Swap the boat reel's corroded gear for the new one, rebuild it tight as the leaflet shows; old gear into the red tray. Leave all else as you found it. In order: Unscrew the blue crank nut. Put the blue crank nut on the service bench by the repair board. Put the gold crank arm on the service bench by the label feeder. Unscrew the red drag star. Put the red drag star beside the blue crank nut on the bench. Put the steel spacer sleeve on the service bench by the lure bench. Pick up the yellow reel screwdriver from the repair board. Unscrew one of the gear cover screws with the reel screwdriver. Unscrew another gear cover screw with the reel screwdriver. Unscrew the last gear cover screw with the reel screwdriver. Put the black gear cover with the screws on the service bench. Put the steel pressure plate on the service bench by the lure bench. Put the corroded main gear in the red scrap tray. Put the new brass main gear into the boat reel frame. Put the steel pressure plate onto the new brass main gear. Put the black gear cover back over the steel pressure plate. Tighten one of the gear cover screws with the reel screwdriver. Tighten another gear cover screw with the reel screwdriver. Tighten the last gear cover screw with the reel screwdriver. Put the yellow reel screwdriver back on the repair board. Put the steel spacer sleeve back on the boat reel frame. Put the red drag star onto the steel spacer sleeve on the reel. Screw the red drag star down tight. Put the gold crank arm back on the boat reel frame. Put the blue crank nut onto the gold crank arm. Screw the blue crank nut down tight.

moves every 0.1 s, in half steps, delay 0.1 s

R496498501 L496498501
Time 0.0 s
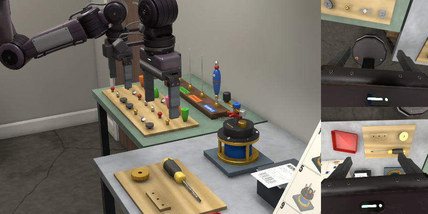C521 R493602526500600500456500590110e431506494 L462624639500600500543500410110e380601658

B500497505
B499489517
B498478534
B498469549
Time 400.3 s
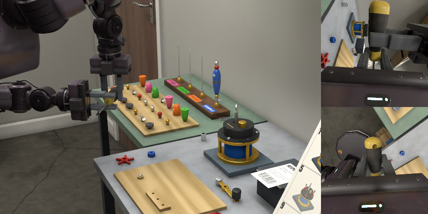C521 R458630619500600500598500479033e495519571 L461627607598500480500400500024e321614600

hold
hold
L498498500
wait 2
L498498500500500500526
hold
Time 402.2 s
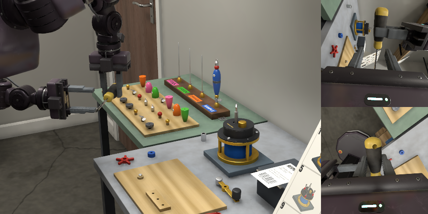C521 R457625619500600500598500479033e495517568 L444627611598500480500400500050e306607601

R500430498e489458473
R498428498
R498428500
R498428500
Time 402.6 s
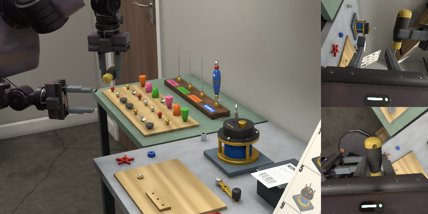C521 R458609619500600500598500480033e493508562 L444627611598500480500400500050e306606602

R498442498
R498464498
R506486489500496500500
R517502475500492500500
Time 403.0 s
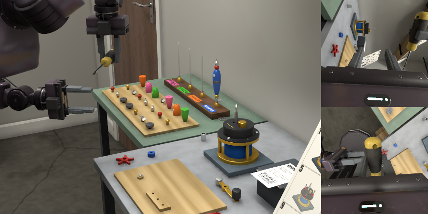C521 R458601618500600500598500481033e492505557 L444627611598500480500400500050e306606602

R531522457500488500500e515512454
R542542443502482500500e520524441
R545554435502480500500e527540434
R547558434502480500500e532564429
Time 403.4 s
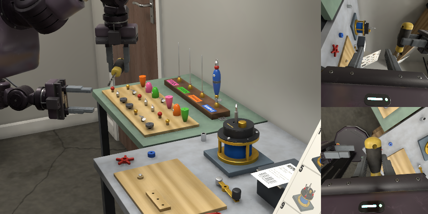C521 R465607609499600501600501491033e495508548 L444627611598500480500400500050e306607602

R548560432500480500500
R547560434500480500500e515570419
R545558435502480498500e506578414
R545558435502480498500e497584410
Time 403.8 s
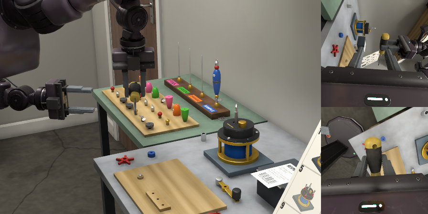C521 R478623593498600502600501508033e500527526 L444627611598500480500400500050e306607602

R545558435502480498500e484582411
R547558436500480498500e475572416
R547558434500480500500e466558422
R547558436502480500500
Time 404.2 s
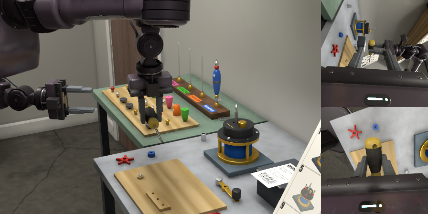C521 R489636578498600503597501523033e495543507 L444627611598500480500400500050e306607602

R544558439502480498500
R542558439500480498500
R536562452500484498500
R522566470502490498500
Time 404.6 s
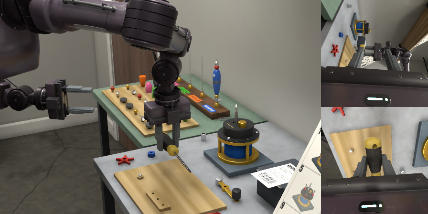C521 R497648566498600504593501536033e489548498 L444627611598500480500400500050e306607602

R511562486
R501552494500498500500
R498538500
R498520502e506504511
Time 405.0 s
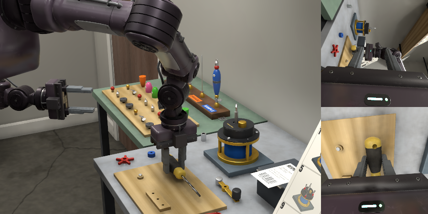C521 R500662563497600504592501539033e490548500 L444627611598500480500400500050e306607602

R496508501500500498517e500508500 Le500502500
hold
hold
hold
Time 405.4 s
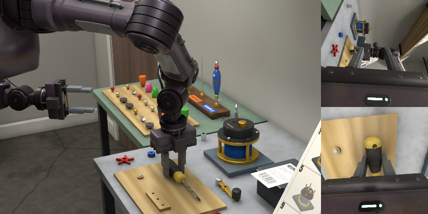C521 R499664563498600505592500539044e491550502 L444627611598500480500400500050e306607602

hold
R498498500
hold
hold
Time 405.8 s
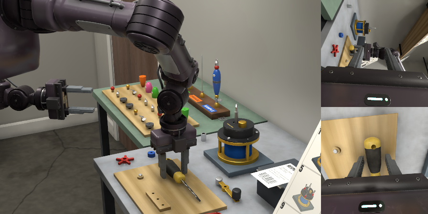C521 R500664564498600505592500539050e491550502 L444627611598500480500400500050e306607602

R498486500
R498472500
R498458500
R498452500
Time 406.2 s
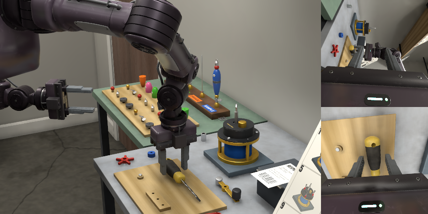C521 R500658563498600505592500539050e489549499 L444627611598500480500400500050e306607602

R498460502
R498472508
R505476527
R511478547498500500483
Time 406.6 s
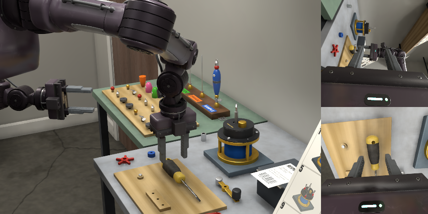C521 R500652565498600505592500539050e488549497 L444627611598500480500400500050e306607602

R519484573
R523490590498500500500
R524494598498500500500
R524496596498500498500
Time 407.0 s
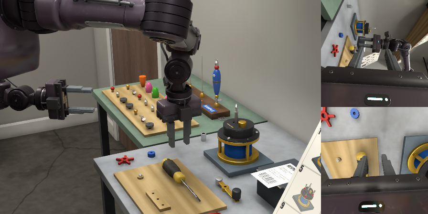C521 R506649584498600503592501539033e499548517 L444627611598500480500400500050e306607602

R527494595498500498500 L496498499
R529494591
R538494589498500498500
R547496586
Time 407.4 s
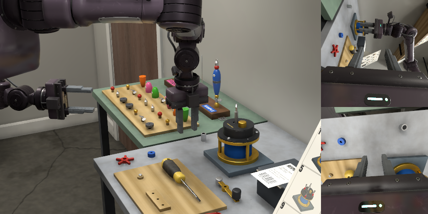C521 R513649605499600501592500539033e505548538 L444627611598500480500400500050e306607602

R550496581498500498500
R546500570
R531502551
R517502530
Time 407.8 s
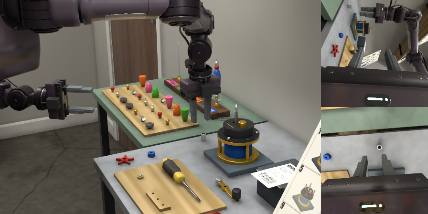C521 R523649620499600500592501539033e504549555 L444627611598500480500400500050e306607601

R506500511500500498500
hold
hold
hold
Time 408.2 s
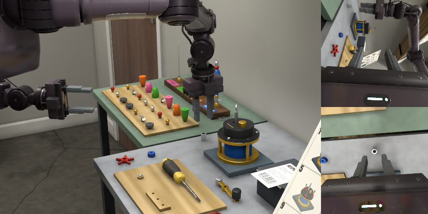C521 R524649622500600500592500539033e504549557 L444627611598500480500400500050e306607601

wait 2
R498508500
R498520498
R498536498
R498548500
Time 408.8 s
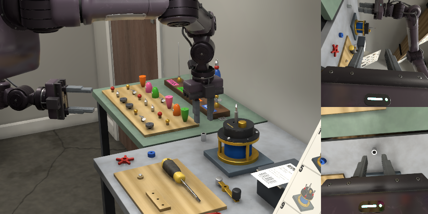C521 R524652621500600500592500539033e504550557 L444627611598500480500400500050e306607602

R496548499
R498540500
R498526500
R498512502
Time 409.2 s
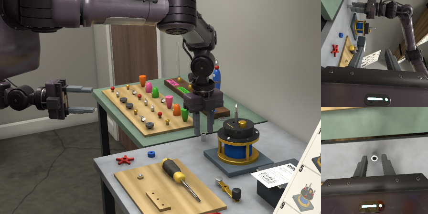C521 R524663621500600500592500539033e503556561 L444627611598500480500400500050e306607602

hold
R498498500
R498498500500500500467
hold
hold
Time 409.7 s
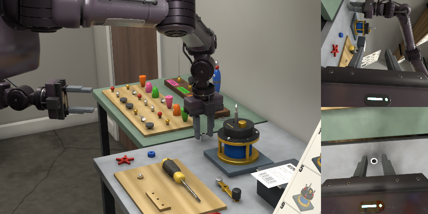C521 R524664622500600500592500539033e503557561 L444627611598500480500400500050e306607602

hold
hold
hold
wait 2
R496494499
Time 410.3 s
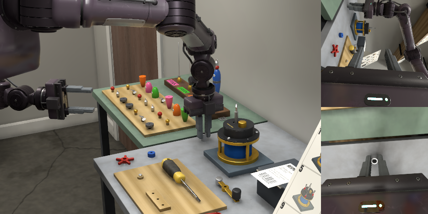C521 R524664622500600500592500539015e503557561 L444627611598500480500400500050e306607602

R496488499
R498482500
R498474498e502482500
R498456498
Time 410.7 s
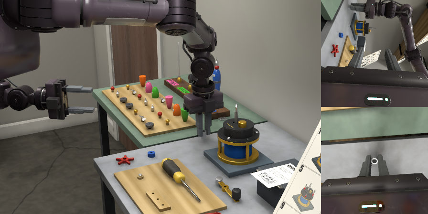C521 R524660621500600500592500539015e503554560 L444627611598500480500400500050e306607602

R501436494
R505422483
R514414470
R520414459
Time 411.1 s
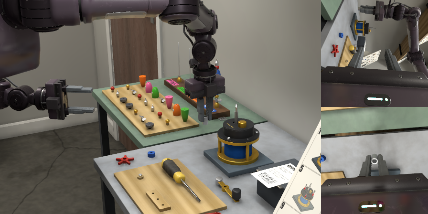C521 R526644618500600501592500539015e505546553 L444627611598500480500400500050e306606602

R526416452e502454456
R526416450e497448461 Le503502494
R526418450e494446466
R529428443498502500500e493462462
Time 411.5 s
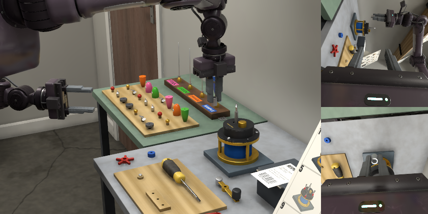C521 R532629608500600501592500539015e505538545 L444627611598500480500400500050e307606601

R534436437e492472456
R538458430
R538474430
R529486443
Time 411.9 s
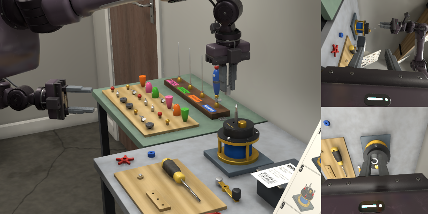C521 R540617594500600500592500538015e503532534 L444627611598500480500400500050e307606601

R519490465
R507494485
R499496496
hold
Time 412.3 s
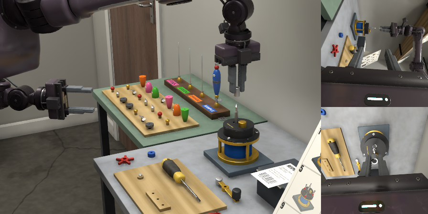C521 R544616587500600500592500538015e502532529 L444627611598500480500400500050e306606601

hold
R498504500
R498510500
R498522502
